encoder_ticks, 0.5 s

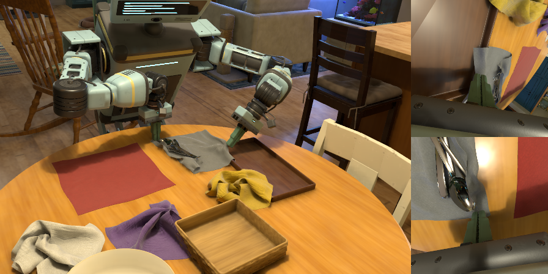R joints 123 27 -95 135 84 -87 103, 326 -73 18, 1 0 -100, 11 -99 0, 2. L joints 110 47 -79 101 107 -61 46, 535 115 51, 0 -65 -76, 0 -76 65, 0. Torso joints 293. Base. Camera 1532 -611 717, -75 47 -47, 51 86 5
3444,2350,965,3584,3007,1061,3216,2,3302,2584,1147,3195,3270,1355,2571,0,293,0,0,2048

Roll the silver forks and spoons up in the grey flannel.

3451,2348,975,3584,3021,1056,3217,4,3302,2584,1147,3195,3270,1355,2571,0,293,0,0,2048
